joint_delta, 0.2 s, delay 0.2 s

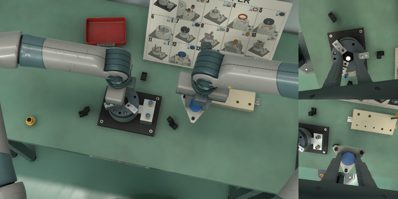R joints 120 32 -118 121 -72 69 83, 501 -137 202, 0 0 -100, -8 -100 0, 37. L joints 101 27 -106 116 94 -76 -8, 518 83 123, 0 0 -100, 100 -8 0, 29. Torso joints 680. Base. Camera 119 -40 1328, 32 3 -95, 13 -99 1

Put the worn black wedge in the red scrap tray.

R500500500500500500500464 L492499496501490504504500 B500500500
